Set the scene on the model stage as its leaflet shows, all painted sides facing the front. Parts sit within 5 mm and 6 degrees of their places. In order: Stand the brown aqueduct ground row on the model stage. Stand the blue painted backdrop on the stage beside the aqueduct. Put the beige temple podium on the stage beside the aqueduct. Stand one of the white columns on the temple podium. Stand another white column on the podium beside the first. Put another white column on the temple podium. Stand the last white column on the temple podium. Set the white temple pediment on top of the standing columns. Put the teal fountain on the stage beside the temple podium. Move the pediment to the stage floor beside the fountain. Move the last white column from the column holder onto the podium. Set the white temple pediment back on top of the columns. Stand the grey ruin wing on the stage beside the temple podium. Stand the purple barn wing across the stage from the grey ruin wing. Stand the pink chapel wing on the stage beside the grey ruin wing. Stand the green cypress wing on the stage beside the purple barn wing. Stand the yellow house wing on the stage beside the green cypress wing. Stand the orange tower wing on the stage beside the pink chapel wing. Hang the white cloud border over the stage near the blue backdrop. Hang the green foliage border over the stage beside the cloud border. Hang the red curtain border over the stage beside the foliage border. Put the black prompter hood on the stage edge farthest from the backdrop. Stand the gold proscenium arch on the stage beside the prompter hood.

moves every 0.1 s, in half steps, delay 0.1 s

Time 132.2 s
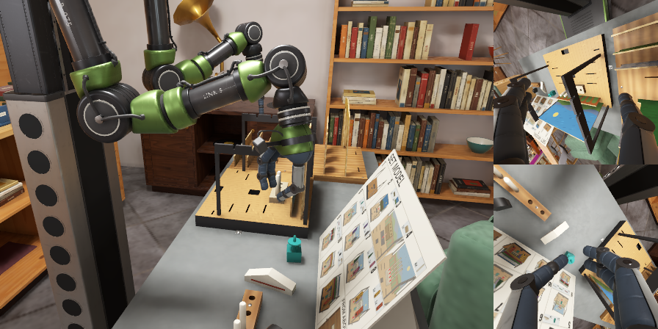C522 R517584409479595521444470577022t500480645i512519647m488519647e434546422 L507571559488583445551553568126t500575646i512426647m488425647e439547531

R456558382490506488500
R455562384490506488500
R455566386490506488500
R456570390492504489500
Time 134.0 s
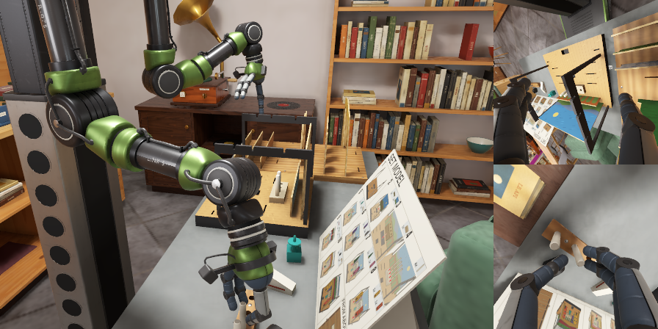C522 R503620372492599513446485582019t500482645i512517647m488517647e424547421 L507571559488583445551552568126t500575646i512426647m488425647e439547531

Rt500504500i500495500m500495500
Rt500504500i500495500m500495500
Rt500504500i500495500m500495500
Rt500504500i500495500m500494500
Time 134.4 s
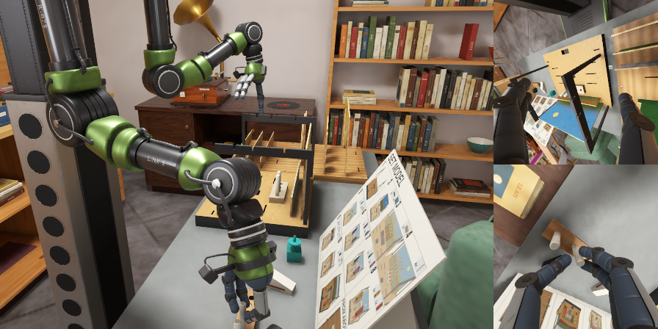C522 R503620372492599513446485582008t500486645i512511647m488512647e424547421 L507571559488583445551552568126t500575646i512426647m488425647e439547531

Rt500504500i500495500m500494500
Rt500502500i500495500m500494500
Rt500502499i500498499m500498499
Rt500503498m500498498
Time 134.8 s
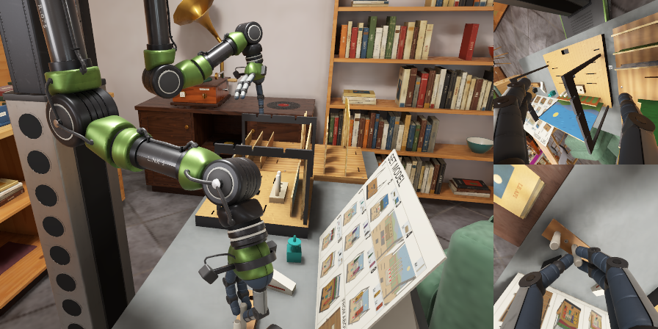C522 R503620372492599513446485582001t500489646i512508647m488507648e424547421 L507571559488583445551552568126t500575646i512426647m488425647e439547531

Rt500505498i500496498m500496498
R498492500
R498476500m500496499
R497458504
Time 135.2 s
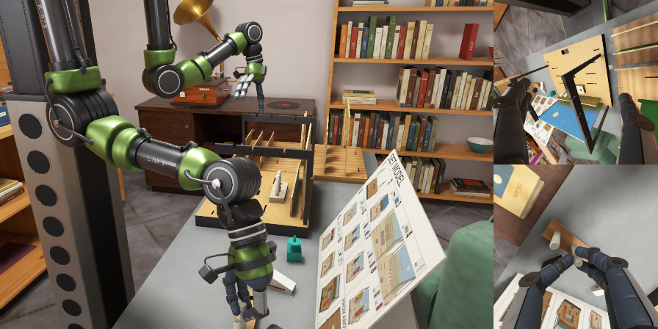C522 R503619372492599513446484582000t500490645i512507647m488506647e424547421 L507571559488583445551552568126t500575646i512426647m488425647e439547531

R495442509
R487436530
R474438561502502500500
R464446591502502502500
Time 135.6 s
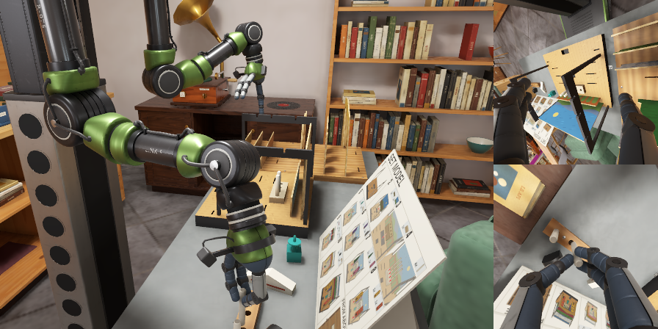C522 R502610375492599513446485583000t500490645i512507647m488506647e420547424 L507571559488583445551552568126t500575646i512426647m488425647e439547531

R456460615504502503500
R454470624
R452476626506502503500
R452480626
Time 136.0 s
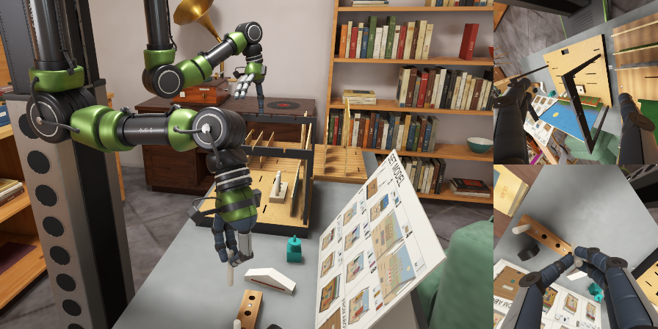C522 R495603394491599514447484583000t500490645i512507647m488506647e407546428 L507571559488583445551552568126t500575646i512426647m488425647e439547531

R452482626506502503500
R452484628
R452484628506500503500
R454484628506500503500
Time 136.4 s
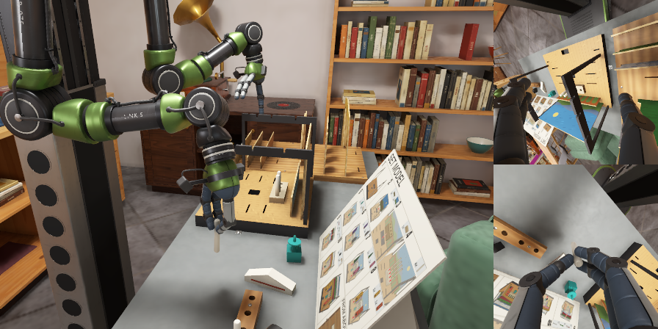C522 R487600416490598516448482583000t500490645i512507647m488506647e397544425 L507571559488583445551552568126t500575646i512426647m488425647e439547531

R454484628
R453486630505502505500
R455488631
R457488631505502505500
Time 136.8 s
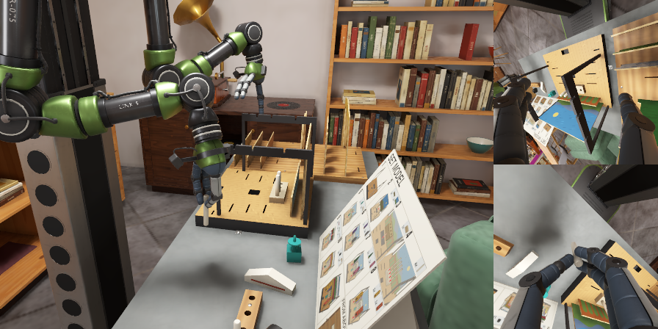C522 R480597438489598517448479583000t500490645i512507647m488506647e395544416 L507571559488583445551552568126t500575646i512426647m488425647e439547531

R457488631506500503500
R459488631506500503500
R461490634508500503500
R471492635508498503500
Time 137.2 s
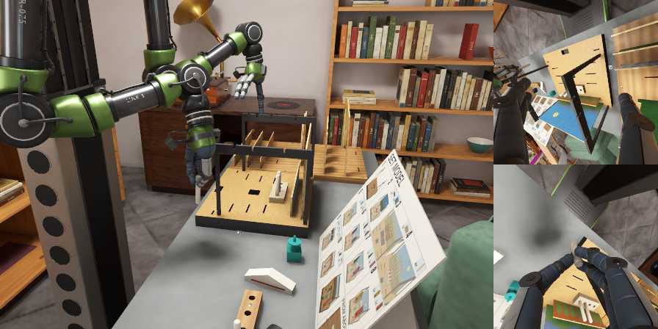C522 R473595461488597519449477583000t500490645i512507647m488506647e404545412 L507571559488583445551552568126t500575646i512426647m488425647e439547531

R481494637508496503500
R506498630508492503500
R538504617506488501500
R572512596504486499500
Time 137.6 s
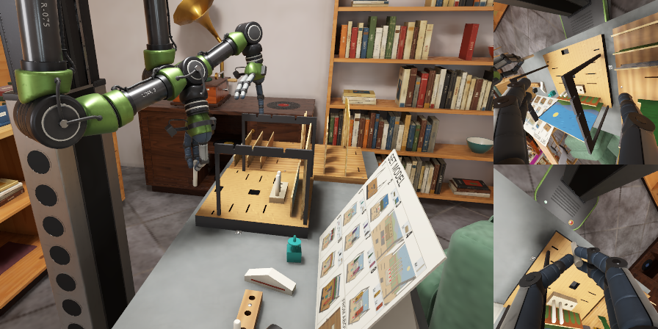C522 R471594483486597522447474581000t500490645i512507647m488506647e416547421 L507571559488583445551552568126t500575646i512426647m488425647e439547531

R600518572503482496500
R617524553501482494500
R625526540499480494500
R628528534495482491500
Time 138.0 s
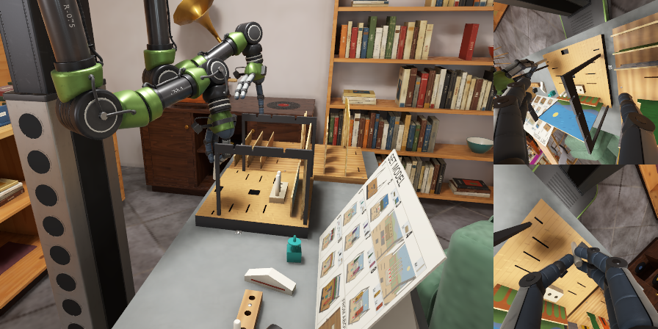C522 R488598496485597521438474574000t500490645i512507647m488506647e429546435 L507571560488583445551552568126t500575646i512426647m488425647e439547531

R626528534491482491500
R616526532489484490500
R601522530489486492500
R579516524491488493500
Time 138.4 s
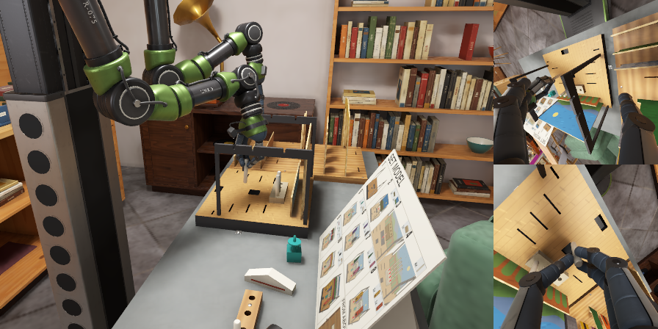C522 R509603502487598515430480569000t500490645i512507647m488506647e443541448 L507571560488583445551552568126t500575646i512426647m488425647e439547531

R558512519493492495500
R535506509
R516502504498498498500
hold
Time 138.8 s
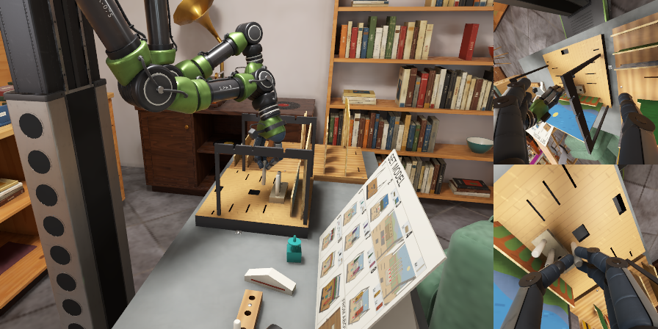C522 R519605505488599510427484566000t500490645i512507647m488506647e449537453 L507571560488583445551553568126t500575646i512426647m488425647e439547531

hold
R498498500500500498500
hold
R504496501500500498500
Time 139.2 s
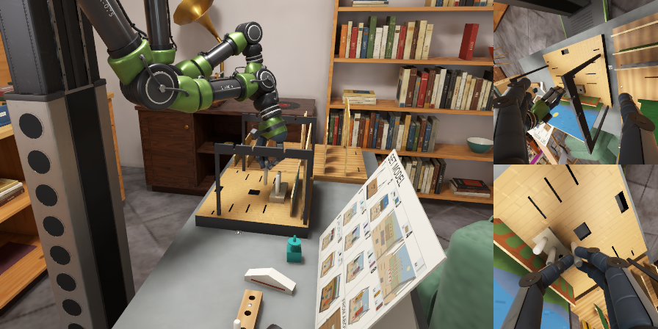C522 R519605505489599510426485566000t500490645i512507647m488506647e449537453 L507571559488583445551553568126t500575646i512426647m488425647e439547531

R514490504500500498500
R532488505501500496500
R548492505
R553504500499500496500
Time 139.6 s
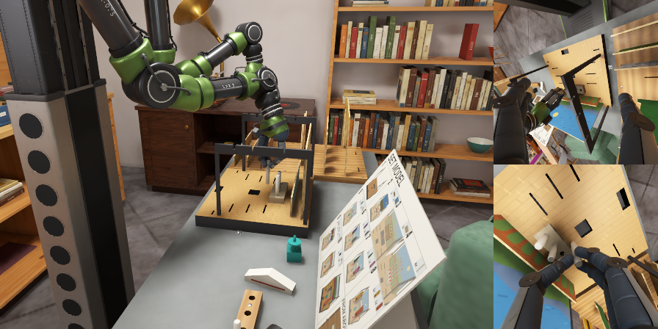C522 R523604506490599510426486566000t500490645i512507647m488506647e452535455 L507571560488583445551553568126t500575646i512426647m488425647e439547531

R545512499501500496500
R527516496
R510512498
R500508498500500498500
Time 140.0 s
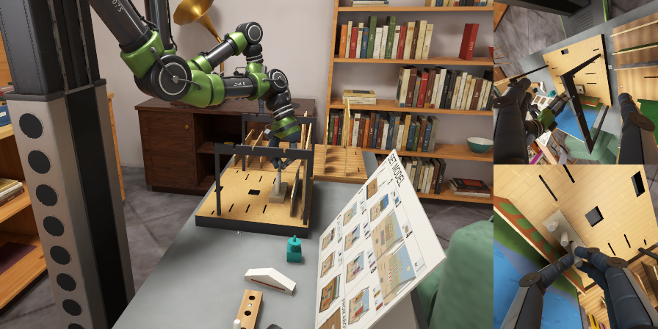C522 R530606506492599510426487566000t500490645i512507647m488506647e457533457 L507572560488583445551553568126t500575646i512426647m488425647e439547531

R498506500
R498508500
R498508500
R498508498
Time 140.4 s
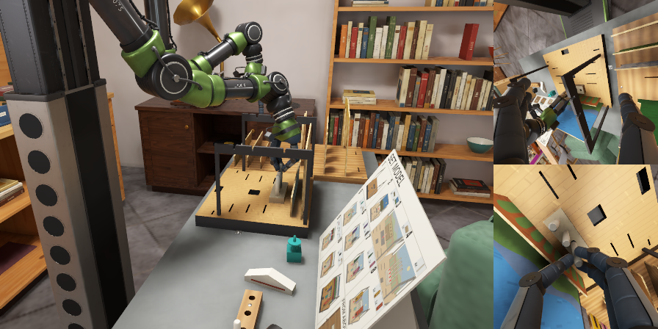C522 R531608506492599510426487566000t500490645i512507647m488506647e457532457 L507571559488583445551553568126t500575646i512426647m488425647e439547531

R496510497
R496514497
R496514497
R496512497
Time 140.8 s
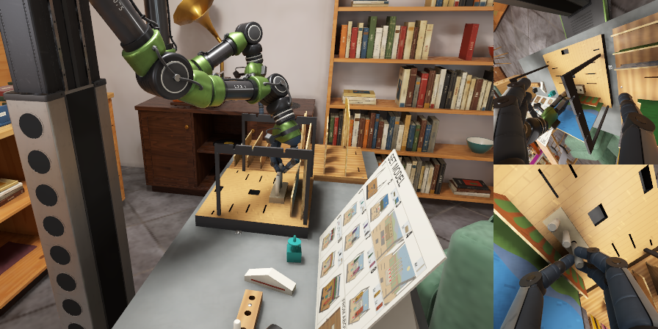C522 R531609506492599510426487566000t500491645i512506646m488505646e457532458 L507571559488583445551553568126t500575646i512426647m488425647e439547531

hold
R496506497
hold
hold
R496492497
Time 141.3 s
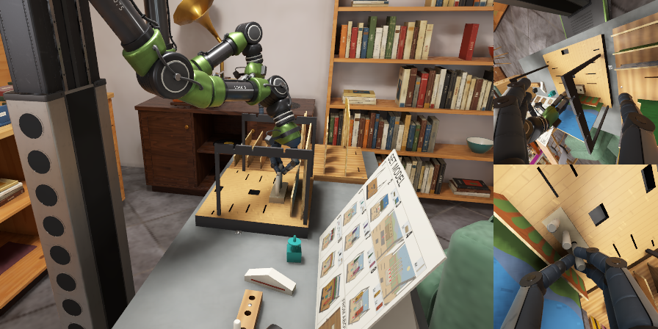C522 R531610506492599510426487566000t500491645i512505646m488504646e458532458 L507571559488583445551553568126t500575646i512426647m488425647e439547531

R494480499
R484472501
R471472506
R451486503
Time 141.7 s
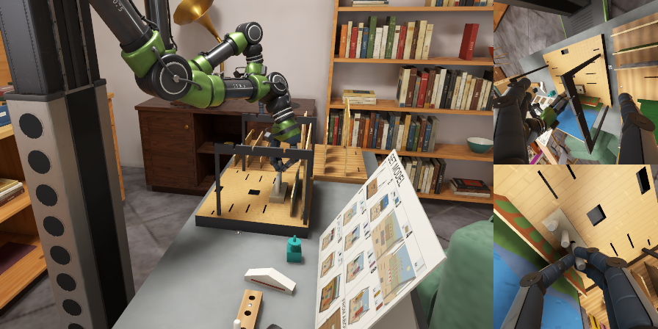C522 R529606507492599510426488566000t500491645i512506646m488504646e455533457 L507571560488583445551553568126t500575646i512426647m488425647e439547531

R440500497
R445512489
R459516488500500502500
R479512489
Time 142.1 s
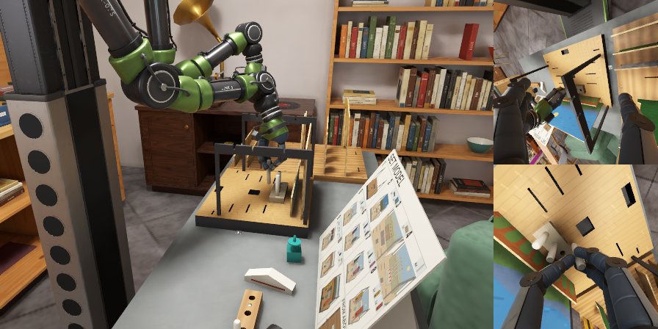C522 R520607506492599510426488566000t500491645i512506646m488504646e449537453 L507571559488583445551553568126t500575646i512426647m488425647e439547531

hold
hold
hold
hold
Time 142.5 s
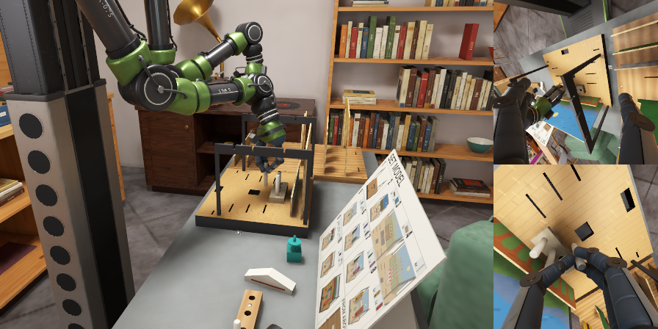C522 R519608505492599510426487566000t500491645i512506646m488504646e448538453 L507571560488583445551553568126t500575646i512426647m488425647e439547531

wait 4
R496498497
hold
hold
hold
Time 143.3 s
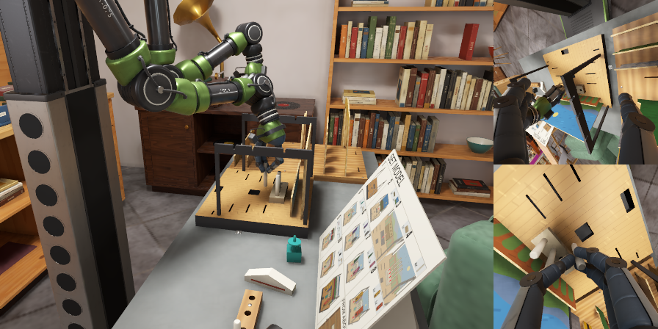C522 R519608505492599510426487566000t500491645i512506646m488504646e448538452 L507571560488583445551553568126t500575646i512426647m488425647e439547531

R507492509498500500500
R517486519498500502500
R540480518495500503500
R555482509495500505500
R557490495495500505500
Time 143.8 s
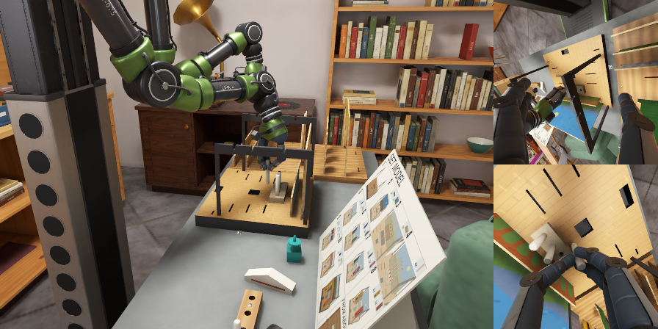C522 R523606507490599508426487566000t500491645i512506646m488504646e454534457 L507571560488583445551552568126t500575646i512426647m488425647e439547531

R545500487495500505500
R523506485
R509506491
R499506496
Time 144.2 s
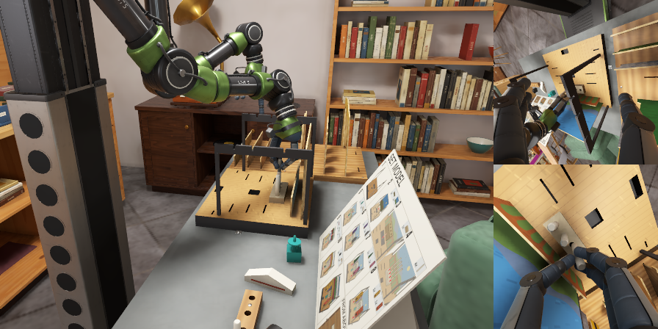C522 R530607506487599505426487566000t500491645i512506646m488504646e460530460 L507571560488583445551553568126t500575646i512426647m488425647e439547531

R498506500
R496508499
R498508500
R498508500
